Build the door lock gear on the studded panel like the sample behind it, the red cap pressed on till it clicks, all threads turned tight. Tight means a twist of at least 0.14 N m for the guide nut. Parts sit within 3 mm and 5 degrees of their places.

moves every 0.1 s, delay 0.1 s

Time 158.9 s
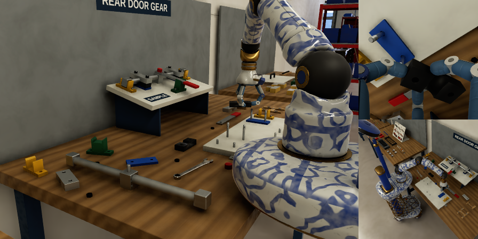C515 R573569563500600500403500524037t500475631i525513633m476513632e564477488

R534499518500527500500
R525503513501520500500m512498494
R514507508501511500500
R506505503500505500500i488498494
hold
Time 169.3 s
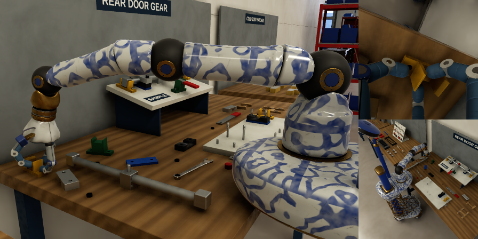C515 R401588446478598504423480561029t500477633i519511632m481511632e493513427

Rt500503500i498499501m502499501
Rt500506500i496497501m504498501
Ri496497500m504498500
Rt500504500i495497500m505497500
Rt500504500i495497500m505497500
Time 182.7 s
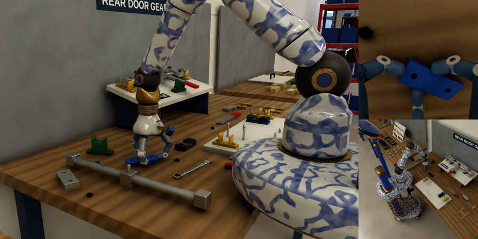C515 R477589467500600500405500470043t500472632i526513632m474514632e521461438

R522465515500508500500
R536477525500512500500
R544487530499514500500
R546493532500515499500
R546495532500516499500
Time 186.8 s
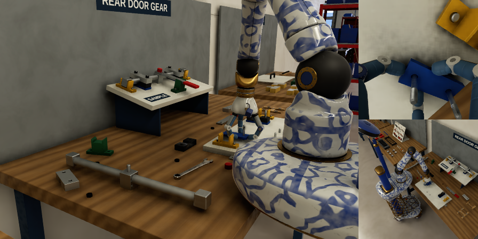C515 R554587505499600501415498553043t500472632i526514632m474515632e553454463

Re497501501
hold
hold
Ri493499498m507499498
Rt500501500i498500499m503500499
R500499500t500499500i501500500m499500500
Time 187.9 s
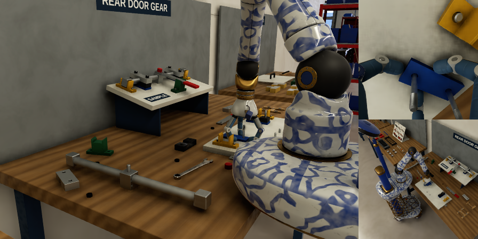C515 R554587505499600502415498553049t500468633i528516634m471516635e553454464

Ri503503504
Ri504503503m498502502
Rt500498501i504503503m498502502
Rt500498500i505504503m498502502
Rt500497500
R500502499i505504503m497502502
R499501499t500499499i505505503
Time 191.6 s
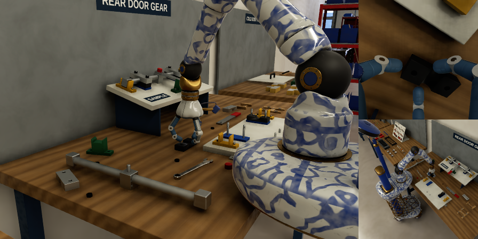C515 R508590504500600500447500415051t500466636i528517635m472517636e537463465

Rm499500500
hold
hold
Rt500505497i496498497m504498497
R500500500
Ri497498498m504498498
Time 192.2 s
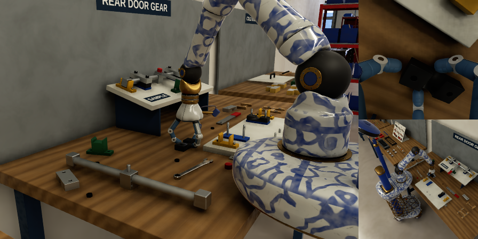C515 R508591504500600500447500415048t500468634i527516634m472516634e537464465

Ri497498499m503498499
Ri495497500m505497500
Rt500501500
Rt500502500i500500499m500500499
Ri498499499m502499499
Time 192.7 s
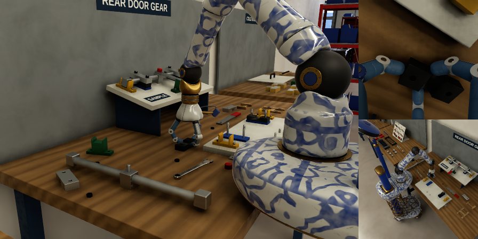C515 R508591504500600500447500415041t500471633i525514633m475514633e537464465

Rt500505498i494497497m506497497
Rt500507497i490495495m510495495
Rt500508496i489494494m512494494
Rt500507497
R500500500i488495494
Rt500504498m512496494
R500501500
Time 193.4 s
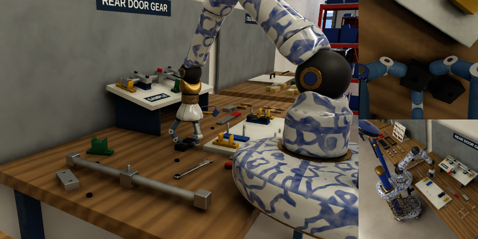C515 R508592504500600500447500415037t500475632i524512632m476512633e537464465

hold
R500501500
Ri487498495m512497495
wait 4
R500493500
R500484500
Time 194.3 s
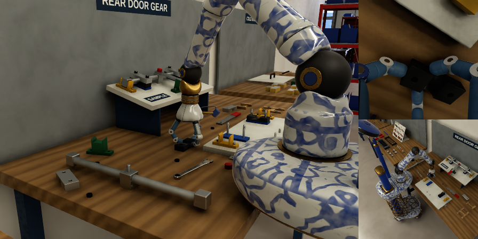C515 R508592504500600500447500415037t500475632i524512633m476512633e537463465

R501472500500501500500t500503499i487498494m513497494
R504463501500504500500
R513464503500514500500
R522471506500524500500i487498494m513498493
R527481508499528499500t500502499
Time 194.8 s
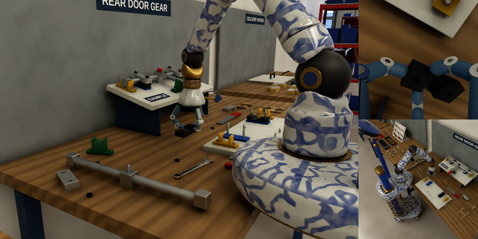C515 R512576505499600501436500424037t500476631i524513633m476513633e544454457

R527489508499529499500
R527493508500530500500t500502500
R528493508500530500500
R528493508500529500500
R527494508500529500500t500501499i487499494m514498494
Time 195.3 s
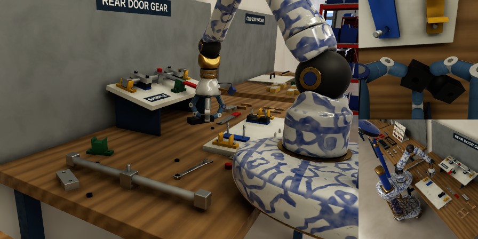C515 R527570509500600500405500469037t500476632i524513633m476513633e549450455

R527494507500529500500
R527493508500529500500
R528493508500529500500e501498498
R528495507500529499500t500501500e500499499
R526499507500528499500e502501503
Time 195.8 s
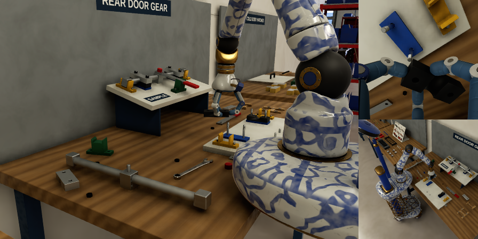C515 R543567514500600501404500528037t500475631i524513633m476513633e551449454

R524503507500526500500e501503506
R517509505500518500500
R509513502500508500500
R503509501500503500500
hold
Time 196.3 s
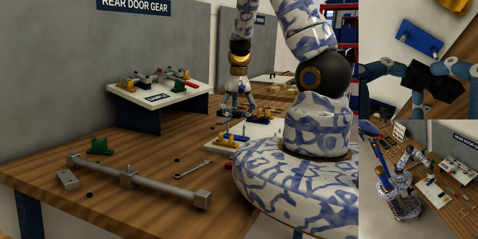C515 R551571516500600500416500554037t500475632i524513633m476513633e551451458

hold
hold
R504500490
R507500480501499501500
R509500475
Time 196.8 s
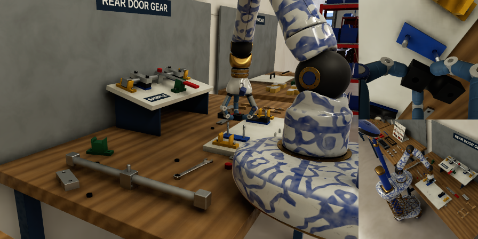C515 R552571510499600501415499553037t500475632i524513633m476513633e553449455

R509501477500499501500
R506503484
R503506492
R501507497
R500507499
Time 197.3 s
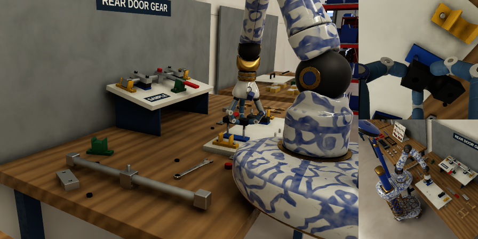C515 R554573504499600501415499553037t500475632i524513633m476513633e555447453

R500504500
hold
R500500500
Ri487498493m514498493
R500501500
R500508500
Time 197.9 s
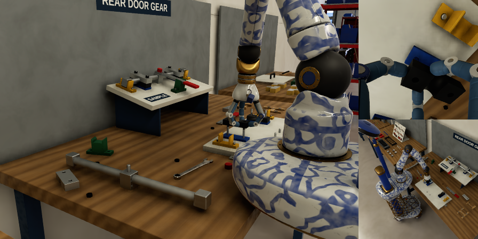C515 R554575504499600501415499553038t500475632i524513633m476513633e555448454

R500516500
R500519500
R500518500
R501513500
R501508500
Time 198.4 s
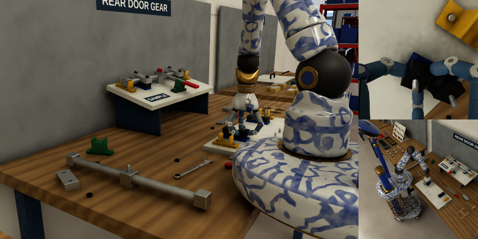C515 R554583504499600501415499553038t500475632i524513633m476513633e553452461

R500504499
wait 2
Ri490497495m510497495
Rt500501500i496499499m504499499
R500499500t500499500i501500500m499500500
Rt500498500i501501500m499501500
Rt500497500i502501500m498501500
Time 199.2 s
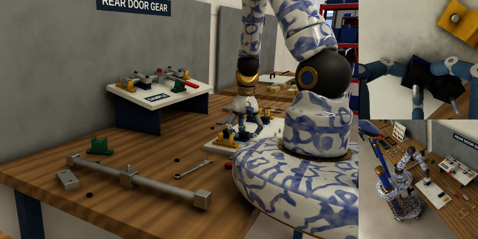C515 R554584504499600501415499553040t500474632i525514633m474514633e553453461

Rt500497500i502502500m498501500
Rt500495501i505503502m496503502
Rt500494503i504503502
Rm498502501
hold
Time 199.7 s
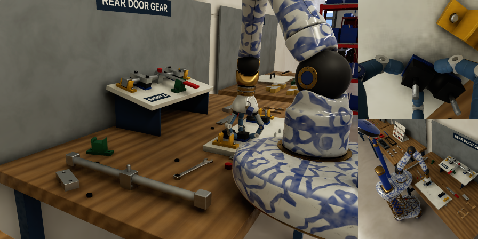C515 R554584504499600501415498553052t500467635i530517635m470517635e553452461

Rt500499500
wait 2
R500499500
R500496500
R499484499500499500500
R496471495500497500500
R485469485500492500500
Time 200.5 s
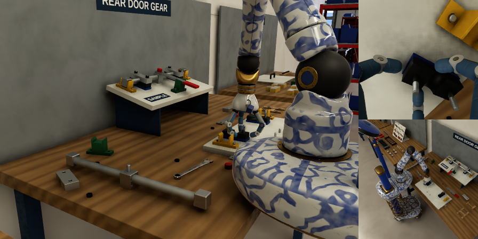C515 R554578504499600501414498551052t500466634i530517635m470517635e554449456

R473475475500486500500
R464487469500482499500
R460497465500480499500
R459502464500479500500
R460503464499479500500
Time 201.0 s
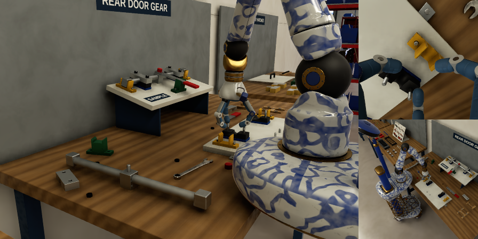C515 R538571489499600502403499525052t500466634i530517635m470517635e553443442

R460502463499479500500
R459502464500480500500
R460502464500480500500
R460503464499479500500
R460503463499479501500e484504487
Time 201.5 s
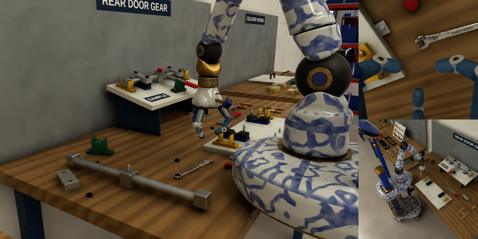C515 R516573470500600501401500486052t500466634i530517635m470517635e547444435

R460502463499479501500
R460502463499479500500
R460502464500480500500
R460503464500480500500
R460503464499479500500
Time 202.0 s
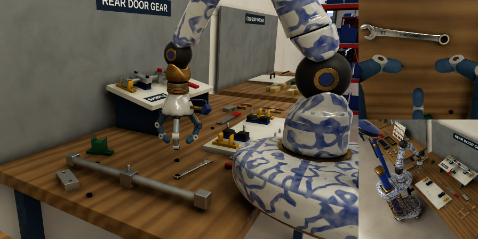C515 R494574451500600501414501449052t500466634i530517635m470517635e537447428

R461503464499479501500
R461502464499479501500
R461503464499480500500
R464505467500482500500
R474508477500487501500
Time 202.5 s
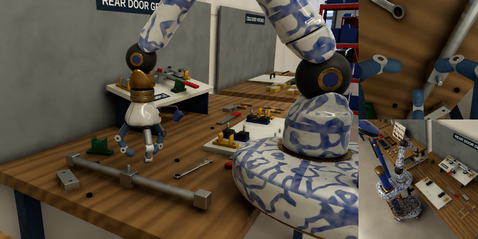C515 R473576432501600500439501421052t500466634i530517635m470517635e525454423

R485509486499492501500
R494507495
R498502499500499501500
hold
hold
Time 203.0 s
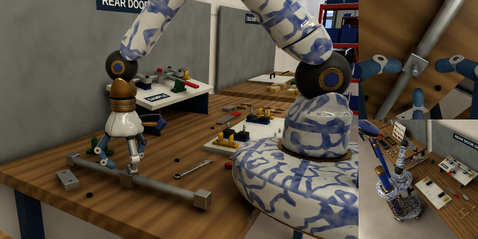C515 R467579426500600500448500415052t500466634i530517635m470517635e522457422

hold
hold
R501509500
R502517500500501500500
R501521501
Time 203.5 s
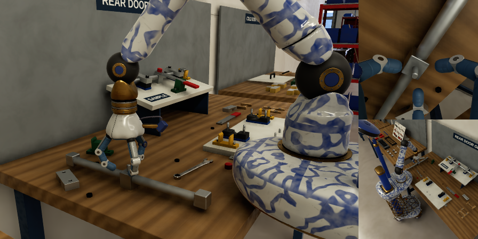C515 R467583426500600500447500415052t500466634i530517635m470517635e520459422

R501520501
R501518502
R502514503
R503509505
R504506506
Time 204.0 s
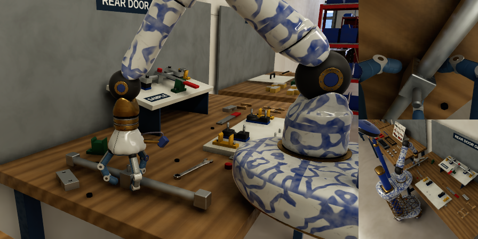C515 R468591428500600500447500415052t500466634i530517635m470517635e516463424

hold
R501501501
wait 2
Rt500503498i497498498m503499498
Rt500505498i496497498m504497498
Ri496497498m504497498
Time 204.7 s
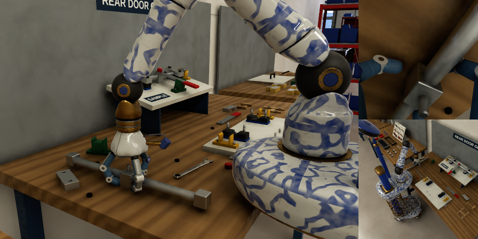C515 R469592429500600500447500415047t500469633i527516633m473516634e515463424

Ri497498499m503498499
Ri495497499m505497499
Rt500501500i499500500
Rt500499500i497499500m503498500
Rt500504498i491495496m509495496
Rt500510495i482490490m517491490
